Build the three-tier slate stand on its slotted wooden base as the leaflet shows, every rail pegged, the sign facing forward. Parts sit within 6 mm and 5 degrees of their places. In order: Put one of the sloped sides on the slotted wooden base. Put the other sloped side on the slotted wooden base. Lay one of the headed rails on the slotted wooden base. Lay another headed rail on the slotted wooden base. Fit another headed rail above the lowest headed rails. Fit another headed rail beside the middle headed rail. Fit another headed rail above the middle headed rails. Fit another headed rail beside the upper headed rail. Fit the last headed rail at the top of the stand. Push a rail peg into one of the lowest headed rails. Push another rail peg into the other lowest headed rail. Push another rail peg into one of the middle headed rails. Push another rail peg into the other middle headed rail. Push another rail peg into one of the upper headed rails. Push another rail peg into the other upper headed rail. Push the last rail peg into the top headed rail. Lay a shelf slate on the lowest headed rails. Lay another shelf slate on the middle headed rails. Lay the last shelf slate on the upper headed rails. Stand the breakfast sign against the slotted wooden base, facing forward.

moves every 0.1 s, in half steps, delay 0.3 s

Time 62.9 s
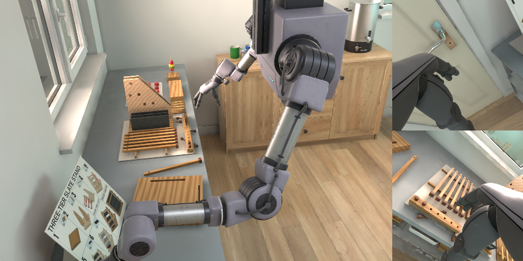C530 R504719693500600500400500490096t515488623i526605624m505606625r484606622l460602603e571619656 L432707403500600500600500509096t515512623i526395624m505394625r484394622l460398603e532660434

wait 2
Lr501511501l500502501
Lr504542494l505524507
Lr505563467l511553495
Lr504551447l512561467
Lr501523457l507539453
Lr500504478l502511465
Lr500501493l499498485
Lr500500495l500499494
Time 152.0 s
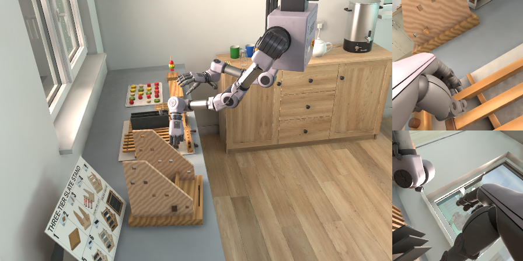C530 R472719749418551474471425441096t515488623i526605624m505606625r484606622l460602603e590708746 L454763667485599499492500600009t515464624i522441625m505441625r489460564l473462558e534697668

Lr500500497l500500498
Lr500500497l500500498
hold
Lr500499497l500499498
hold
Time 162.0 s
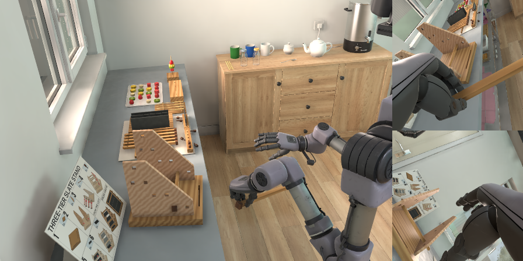C530 R559718572416551519445425463096t515488623i526605624m505606625r484606622l460602603e660708509 L529713491494600505557507418008t515464624i522441625m505441625r488457556l472460551e592713423

L446538462504476495500
L433546457506468496500
L428552453508466497500
L428554453508466495500
L428552453508466495500
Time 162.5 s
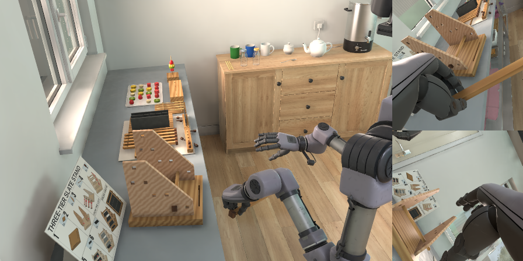C530 R559719572416551519445425464096t515488623i526605624m505606625r484606622l460602603e660708509 L521719485496600507568508427008t515464624i522441625m505441625r488457556l472460551e583712410

L428552453508464497500
L428552453506464496500
L428552453506466496500
L428552453508466497500
L428552453508464497500
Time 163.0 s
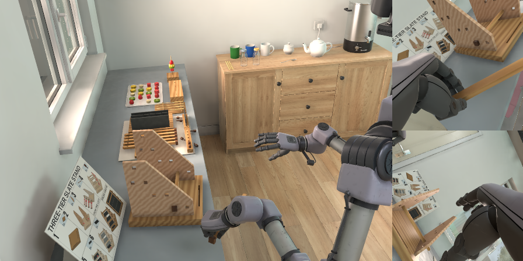C530 R559719572416551519445425464096t515488623i526605624m505606625r484606622l460602603e660708509 L504731474498599512586508450008t515464624i522441625m505441625r488457556l472460551e567700386

L430552454506464496500
L433548457506468496500
L445540464505474498500
L462526475503482499500
L481514488502490501500
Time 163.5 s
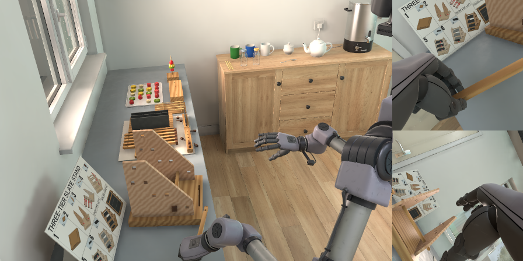C530 R559719572416551519445425464096t515488623i526605624m505606625r484606622l460602603e660708509 L483747461498598518598505483008t515464624i522441625m505441625r488457556l472460551e559695382

hold
L500500500500500500500
hold
hold
L501500513500498500500
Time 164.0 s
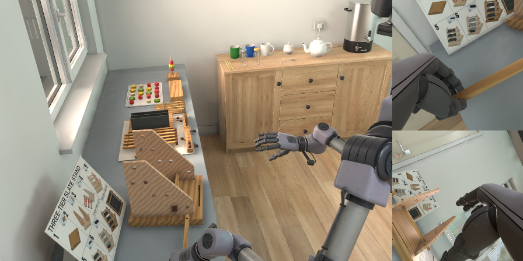C530 R559719572416551519445425464096t515488623i526605624m505606625r484606622l460602603e660708509 L476752456497598520600504495008t515464624i522441625m505441625r488457556l472460551e557695384

L501500524
L503498531500498500500
L501498530
L502500529500498500500
L501500526
L501498515
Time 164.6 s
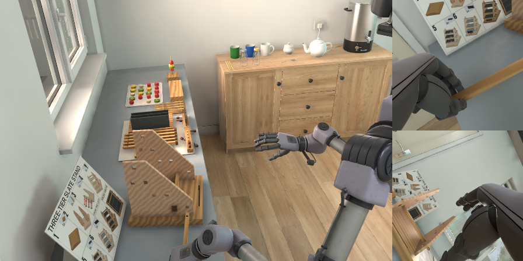C530 R559719572416551519445425464096t515488623i526605624m505606625r484606622l460602603e660708509 L476752461497598520600504496008t515464624i522441625m505441625r488457556l472460551e558698389

L500498504
hold
hold
L498500510500500500500
L497502518
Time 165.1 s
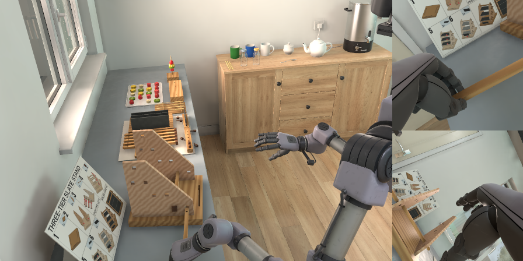C530 R559719572416551519445425464096t515488623i526605624m505606625r484606622l460602603e660708509 L476751465496598519600504497008t515464624i522441625m505441625r488457556l472460551e559701395

L498502521
L500500517
L500500511
hold
hold
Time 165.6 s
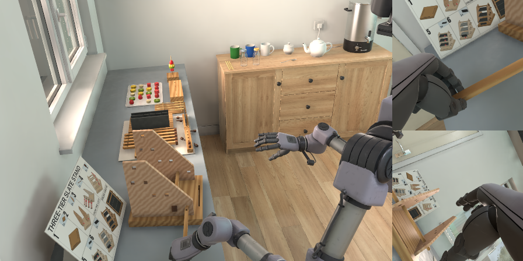C530 R559719572416551519445425464096t515488623i526605624m505606625r484606622l460602603e660708509 L476752468496598519600504497008t515464624i522441625m505441625r488457556l472460551e560703399

hold
L501498524
L502498552
L501500582
L502500595
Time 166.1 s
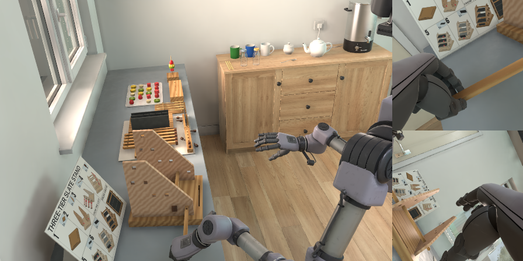C530 R559719572416551519445425464096t515488623i526605624m505606625r484606622l460602603e660708509 L476752470496598519600504497008t515464624i522441625m505441625r488457556l472460551e560703401

L503500600
L503500600
L503500598
L503498600
L503498600
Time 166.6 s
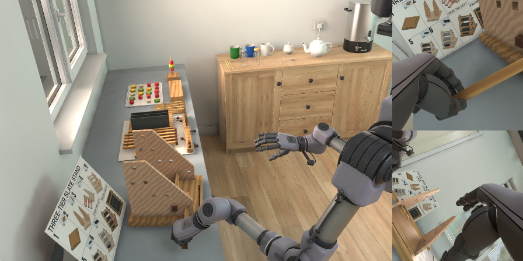C530 R559719572416551520445425464096t515488623i526605624m505606625r484606622l460602603e660708509 L476752492497598519600504497008t515464624i522441625m505441625r488457556l472460551e563708423

L502498595
L502500578
L502500556
L501500530
hold
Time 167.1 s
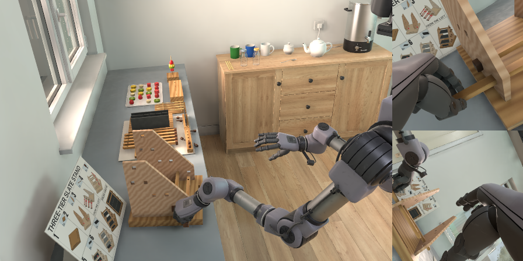C530 R559719572416551520445425464096t515488623i526605624m505606625r484606622l460602603e660708509 L477751518497598519600504496008t515464624i522441625m505441625r488457556l472460551e563704450

hold
hold
L499500508
L499500515
L499500519
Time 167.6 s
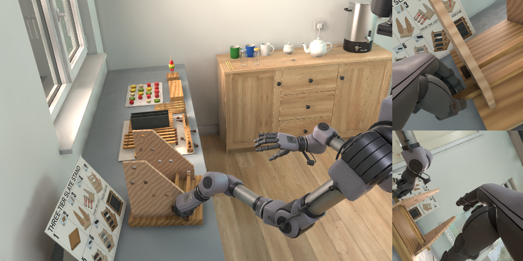C530 R559719572416551519445425464096t515488623i526605624m505606625r484606622l460602603e660708509 L477751524496598519600504497008t515464624i522441625m505441625r488457556l472460551e562701457

L500500517
L501500515
L501500513
L501500509
hold
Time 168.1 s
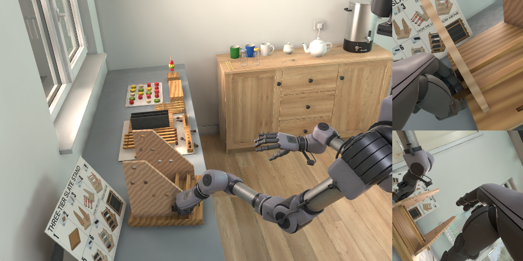C530 R559719572416551519445425464096t515488623i526605624m505606625r484606622l460602603e660708509 L477752527496598519600504497008t515464624i522441625m505441625r488457556l472460551e562700460

hold
hold
L500500500499500502500t502484494i499510496m500508496
Lt500501500i500501500m500501500
Li500499500m500499500
hold
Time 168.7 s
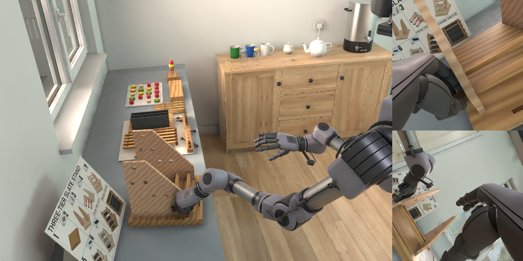C530 R559719572416551519445425464096t515488623i526605624m505606625r484606622l460602603e660708509 L477752529496598519600504497008t515464624i522441625m505441625r488457556l472460551e562699462

Lt500499500i500499500m500499500
Lt500500499i500499500m500499500
Lt500504500i500495500m500495500
Lt500510500i501490500m500490500r500502504l500501504
Lt500511500r500501505l501503505
Lt500507500i500495500m500495500r500501505l501502506
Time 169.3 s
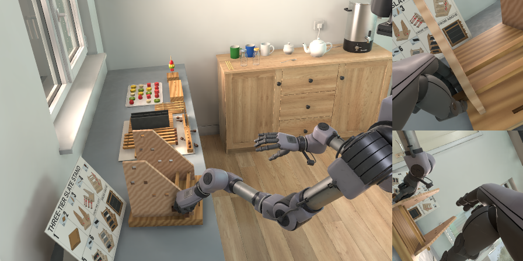C530 R559719572416551519445425464096t515488623i526605624m505606625r484606622l460602603e660708509 L477752529496598519600505497013t515467624i522439625m505439625r488457556l472460551e562699462

Lr500501506l500501505
hold
Lr500501504l500500502
hold
L500500489499498497500
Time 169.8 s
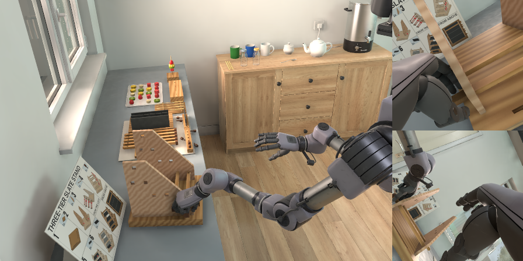C530 R559719572416551519445425464096t515488623i526605624m505606625r484606622l460602603e660708509 L477752529496598519600505497033t515477624i523429625m505430625r489459562l473462557e562699462

L499500470497498497500
L498500450493498495500
L499500440491498495500
L512500453493498495500
L529502475
L533502502
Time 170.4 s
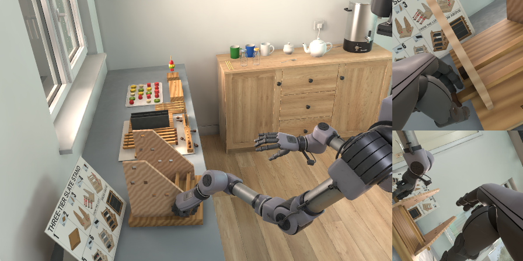C530 R559718572416551519445425464096t515488623i526605624m505606625r484606622l460602603e660708509 L477752525497598518600503497033t515477624i523429625m505430625r489460566l473462559e562701458

L520500525
L505498536
L499498536
L499500530
L502502522
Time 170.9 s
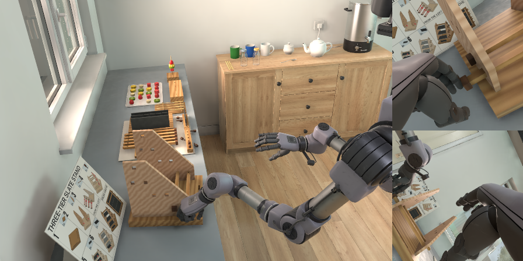C530 R560719572416551519445425464096t515488623i526605624m505606625r484606622l460602603e660708509 L483752519499599514600501499033t515477624i523429625m505430625r489460566l473462559e566704454

L501500515
L500500506
L499500502
hold
hold
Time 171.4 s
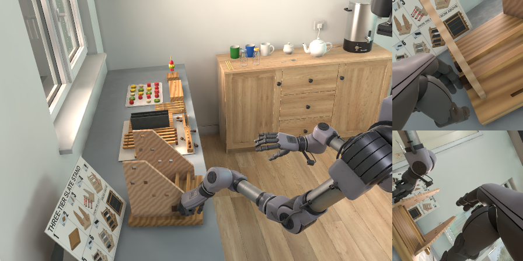C530 R559719572416551519445425464096t515488623i526605624m505606625r484606622l460602603e660708509 L483752526500599514600501498033t515477624i523429625m505430625r489460566l473462559e565701461

L500486478
L501472453500498500500
L507452432500494500500
L518442425500488500500
L532450422500476500500
L544466418498466499500
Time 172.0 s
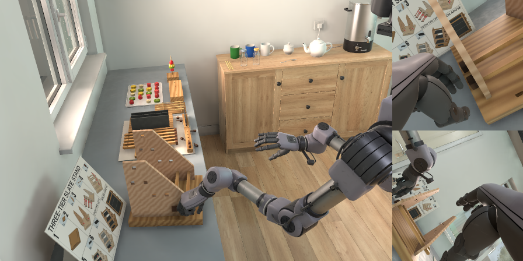C530 R559718572416551519445425463096t515488623i526605624m505606625r484606622l460602603e660708509 L482749522499599514600501499033t515477624i523429625m505430625r489460566l473462559e566703457

L551478417499460497500
L551478417501460498500
L552478415500460500500
L550478419498460499500
L541482432498466499500
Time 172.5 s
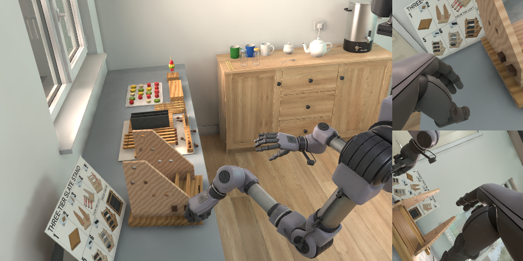C530 R559719572416551519445425464096t515488623i526605624m505606625r484606622l460602603e660708509 L491737501496599514597501522033t515477624i523429625m505430625r489460566l473462559e574709443

L530486449498476499500
L517492472499486497500
L506498490
hold
hold
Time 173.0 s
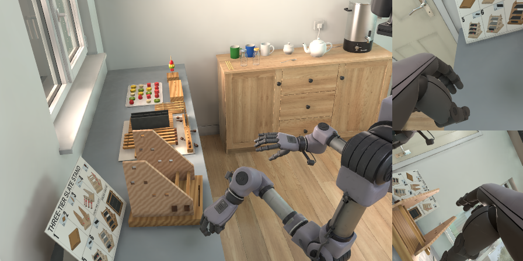C530 R559719572416551519445425464096t515488623i526605624m505606625r484606622l460602603e660708509 L502732483492599512587501550033t515477624i523429625m505430625r489460566l473462559e582712434

hold
R500490500e500490500 L500490500e501490503
R500474500e500474500 L500474500e502474501
R500458500e500460500 L499460502e501460503
R500450500e498456499 L499452502e501456503
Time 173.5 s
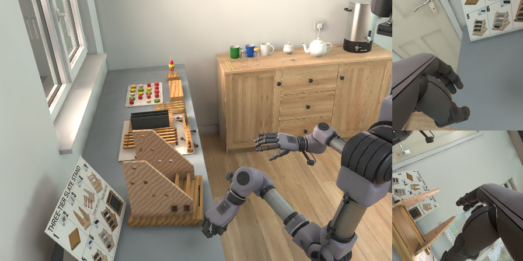C530 R559718572416551519445425464096t515488623i526605624m505606625r484606622l460602603e660708509 L503732480493599512585500553033t515477624i523429625m505430625r489460566l473462559e582712433

R500446500e498456499 L500446500e499456504
R500452500e498458499 L500452500e499458502
R500460500e500458500 L500458500e502458501
R500472500e502458501 L500470500e503458497
R500484500e501470503 L500484500e504472495
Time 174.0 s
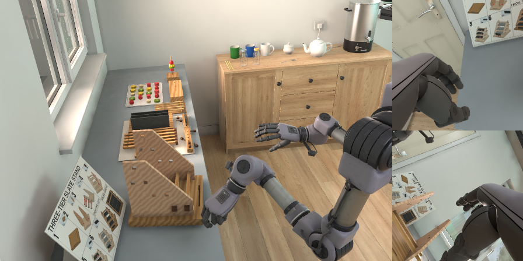C530 R559706572416551519445425464096t515488623i526605624m505606625r484606622l460602603e660698509 L503719481493599512585500553033t515477624i523429625m505430625r489460566l473462559e582703434

hold
hold
hold
L500498500
hold
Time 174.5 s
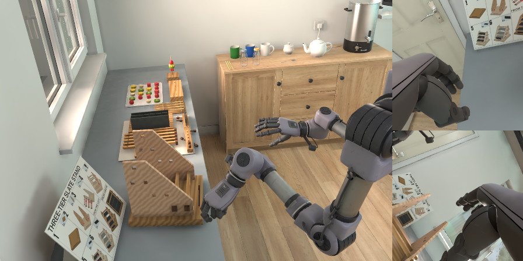C530 R559701572416551519445425464096t515488623i526605624m505606625r484606622l460602603e660690509 L503714481493599512585500553033t515477624i523429625m505430625r489460566l473462559e582695433

B502499501
B505496502
B508493503
B511490503
B515488505
B519485506
